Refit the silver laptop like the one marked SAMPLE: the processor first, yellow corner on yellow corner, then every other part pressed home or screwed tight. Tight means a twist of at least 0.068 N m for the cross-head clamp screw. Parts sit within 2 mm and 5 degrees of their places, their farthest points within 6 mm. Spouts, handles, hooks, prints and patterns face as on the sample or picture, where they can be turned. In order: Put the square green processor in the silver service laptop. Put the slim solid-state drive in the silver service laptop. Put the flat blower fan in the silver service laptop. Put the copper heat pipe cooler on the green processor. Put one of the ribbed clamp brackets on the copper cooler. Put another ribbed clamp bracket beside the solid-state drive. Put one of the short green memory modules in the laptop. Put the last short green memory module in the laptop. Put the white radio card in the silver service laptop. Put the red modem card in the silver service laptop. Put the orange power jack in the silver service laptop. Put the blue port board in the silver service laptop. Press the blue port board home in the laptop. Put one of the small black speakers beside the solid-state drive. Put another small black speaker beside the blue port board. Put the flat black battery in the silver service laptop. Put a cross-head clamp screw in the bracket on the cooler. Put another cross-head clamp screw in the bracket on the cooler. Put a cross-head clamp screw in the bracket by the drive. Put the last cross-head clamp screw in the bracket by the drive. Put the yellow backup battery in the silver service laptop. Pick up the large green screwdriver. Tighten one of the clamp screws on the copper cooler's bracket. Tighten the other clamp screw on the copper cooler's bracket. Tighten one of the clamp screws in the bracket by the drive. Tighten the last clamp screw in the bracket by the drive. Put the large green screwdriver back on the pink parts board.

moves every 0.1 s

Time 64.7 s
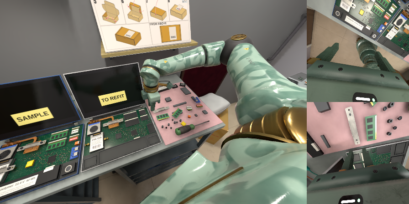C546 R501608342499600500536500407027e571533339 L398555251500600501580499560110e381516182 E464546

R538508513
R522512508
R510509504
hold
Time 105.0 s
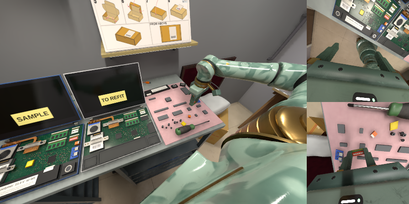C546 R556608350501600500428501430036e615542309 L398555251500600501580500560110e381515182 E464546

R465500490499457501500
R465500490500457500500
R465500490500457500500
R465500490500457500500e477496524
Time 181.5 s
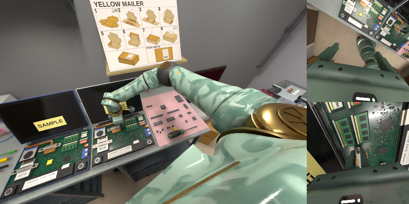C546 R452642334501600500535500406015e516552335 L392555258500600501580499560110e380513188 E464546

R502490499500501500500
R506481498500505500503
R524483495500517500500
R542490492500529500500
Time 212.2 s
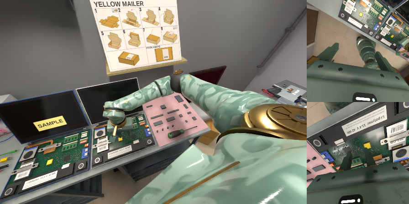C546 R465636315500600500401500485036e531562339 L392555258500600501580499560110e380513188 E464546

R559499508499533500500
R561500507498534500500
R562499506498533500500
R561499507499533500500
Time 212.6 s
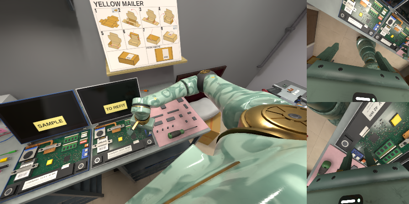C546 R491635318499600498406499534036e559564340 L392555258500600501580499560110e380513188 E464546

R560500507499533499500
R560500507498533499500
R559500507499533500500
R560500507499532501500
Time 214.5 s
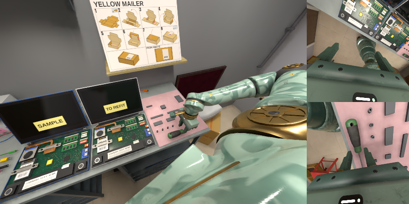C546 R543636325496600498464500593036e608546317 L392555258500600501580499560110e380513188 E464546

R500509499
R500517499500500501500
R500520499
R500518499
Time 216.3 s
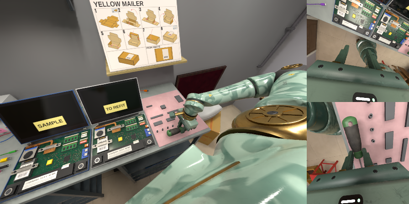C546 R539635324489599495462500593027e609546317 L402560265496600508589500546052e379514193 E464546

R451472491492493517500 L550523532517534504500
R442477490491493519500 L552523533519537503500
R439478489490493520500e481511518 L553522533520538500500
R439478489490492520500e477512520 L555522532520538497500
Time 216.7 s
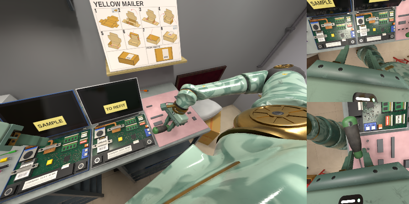C546 R516624319465591480452501588027e603549322 L424570279502594534600500493052e377524204 E464546

R441478489490492519500e474516519 L556522530519537495500
R443479489489493517500e471518519 L557521529518537493500
R445479489490494515500 L558521529517537490500
R453482491493496511500 L556523527515534489500
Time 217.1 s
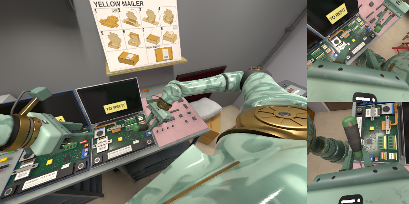C546 R491614314447576462443501582027e590556331 L448580292534581547581500441052e378543216 E464546

R466488494496498506500 L551525525512529489500
R480494496 L542523521508520492500
R493497499 L528519515504509496500
L516513508502503498500
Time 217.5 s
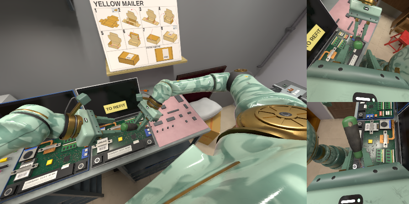C546 R481611313444572459441501581027e583559334 L466589302557571542560500420052e384558227 E464546

L506506503
hold
R500500499
hold
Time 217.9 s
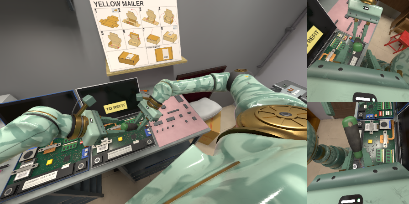C546 R481611313444572459441501581027e583559334 L467591303557570542559500419052e385560228 E464546

hold
L504505502
L509512505
L513516508
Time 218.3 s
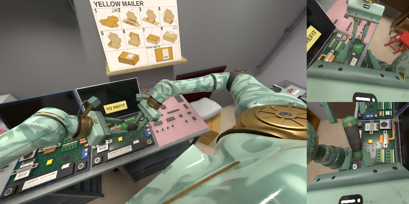C546 R481611313444572459441501581027e583559334 L470595304557570542559500419052e387562230 E464546

L514518510
L515519511
L515519511
L514516509
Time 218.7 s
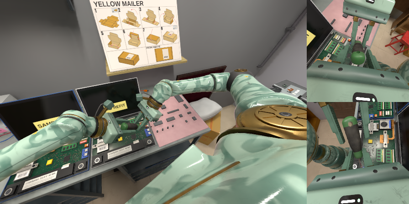C546 R481611312444572459441501581027e583559334 L477603309557570542559500419052e392568235 E464546

L511512506
L506507503
hold
hold
L500499499501500500460
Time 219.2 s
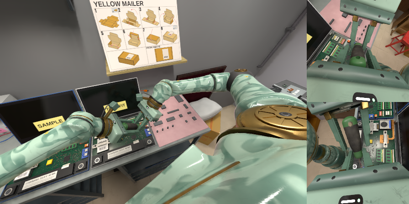C546 R481611313444571459441501581027e583559334 L479606311557570542559500419052e395570237 E464546

L500499500500500500460
L500499500500500500460
L500499499500500500490
L500499499500500500490
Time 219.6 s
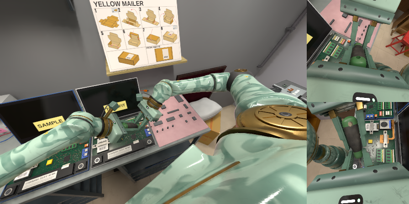C546 R481611312444571458441501581027e583559334 L478606311557570543559501419033e395570237 E464546

L500499499500500500490
R500500500
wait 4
R500500500500500500522
hold
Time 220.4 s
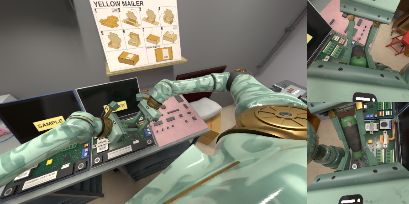C546 R481611313444571458441501581049e583559334 L479606311557570543559501419033e395570237 E464546

hold
L500500500
R503496501
R509489505
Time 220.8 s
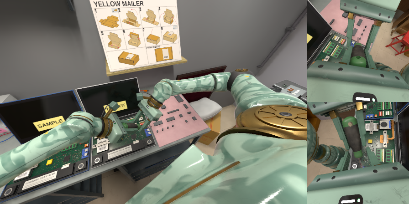C546 R482610313444571458441501581049e584559334 L479606311557570543559501419033e395570237 E464546

R519484511
R530482517
R538488520 L497496501500497500500
R543500520 L491492505499493501500
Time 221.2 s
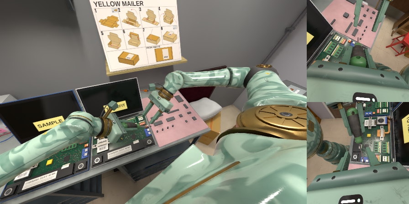C546 R496604321443571459441501581049e594552329 L477605311556570544562500421033e395570237 E464546

R544509518 L484491509496483504500
R545512518500500500500 L478494512492469507500
R540511516 L475497513490459508500
R530508511 L474497512488455507500
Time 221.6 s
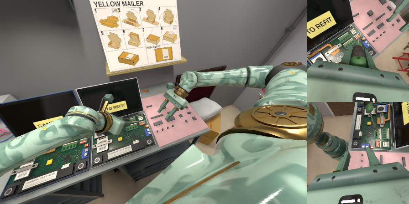C546 R514609328443571459442501581049e605546321 L468603316524581554591500460033e395563242 E464546

R518504507 L473498510487453504500
L474498509486452502500
R501500500 L476497507486453500500
L477497505486454498500
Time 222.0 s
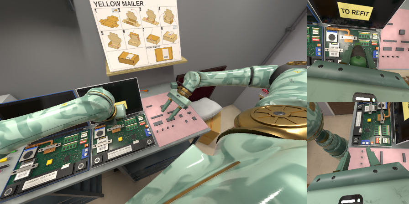C546 R517610330443571458441501581049e607545319 L457602320488591539595499530033e404552254 E464546

L478497505486453495500
L480497505488453492500
L482496505491453490500
L483496506492453489500
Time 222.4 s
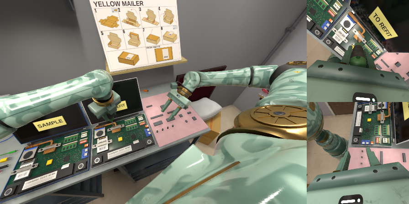C546 R517610330444571458441501581049e607545319 L448601322484598511552499585033e411543260 E464546

L483497507494454488500
L484497509497456487500
L484500509500464489500
L483505509501478493500
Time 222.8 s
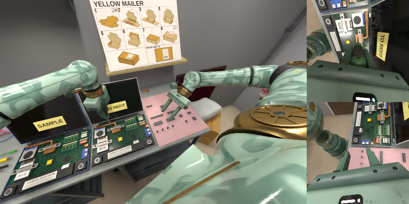C546 R517610330444571458441501581049e607545319 L441601326499600501495499600033e412541260 E464546

L488506507501490497500
L495503503
L500500500500499500500
L500499499
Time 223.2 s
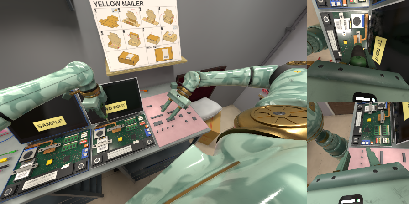C546 R517610330443571458441501581049e607545319 L439602328501600501489499599033e411542260 E464546

hold
L498500499500498500500
L494501498499495500500
L492503497499492500500
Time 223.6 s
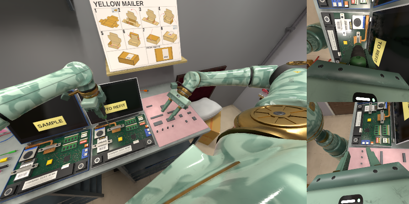C546 R517610330443571458441501581049e607545319 L437603327501600500484500599033e411542260 E464546

L491504497500491500500
L493504498500493499500
L497504499
L500504500500499500500
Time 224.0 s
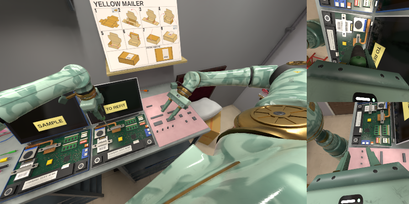C546 R517610330444571458441501581049e607545319 L435605327502600500476500597033e409543259 E464546

L501504500
hold
L500501499
hold
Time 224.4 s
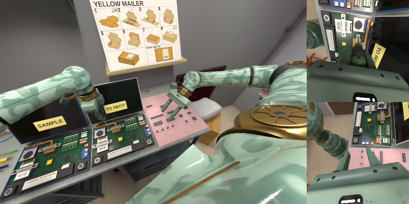C546 R517610330444571458441501581049e607545319 L435606327501600500476500597033e410544259 E464546

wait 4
L501498499
hold
hold
hold
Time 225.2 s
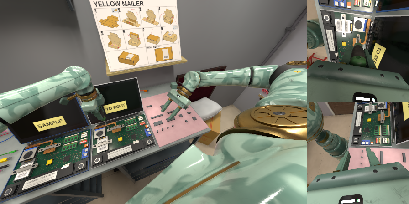C546 R517610330444571458441501581049e607545319 L435606327501600500476500597033e410544259 E464546

L500500499499501499500
L500500500499506499500
L500501499499524500500
L501500499500544500500
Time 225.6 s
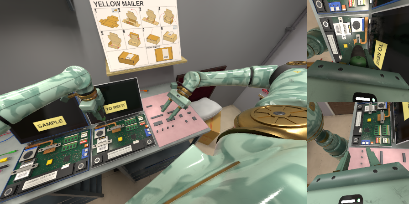C546 R517610330444571458441501581049e607545319 L435606327501600500501500600033e410545259 E464546

L501500499500554499500
L500500499499557499500
L500500499499558499500
L500500499499558499500
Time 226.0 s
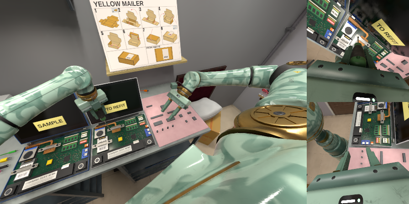C546 R517610330444571458441501581049e607545319 L435606327500600499577500564033e410549259 E464546

L501500499499557499500
L500500499499557499500
L500501499499558499500
L500501499500557499500
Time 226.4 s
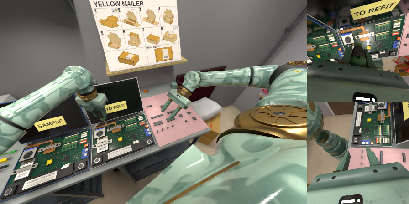C546 R517610330443571458441501581049e607545319 L435606327500600499598500482033e411554259 E464546

L500501499500557499500
L500500499499557499500
L501500499499557500500
L501500499499557500500
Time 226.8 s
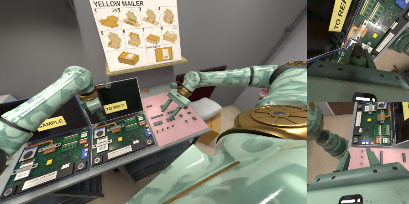C546 R517610330444571458441501581049e607545319 L435606327499600500550500413033e412558258 E464546

L500500499499557499500
L500500499500557499500
L500500499500557500500
L500500499500558500500
